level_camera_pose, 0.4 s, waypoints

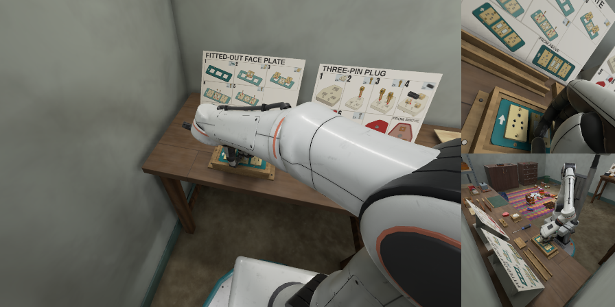R 34 566 459, 7 99 -8, 57 2 82, 0, tips 23 56 154, 27 75 156, 10 62 97, -14 58 86, -31 57 78. Base. Camera 606, 0 75 66, 100 0 0
R509641365507599492557502582000t500500500i500500500m500500500r500500500l500500500 B500500500

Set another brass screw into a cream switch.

R509641364508599491557503582000t500497500i500503500m500500501l501500501
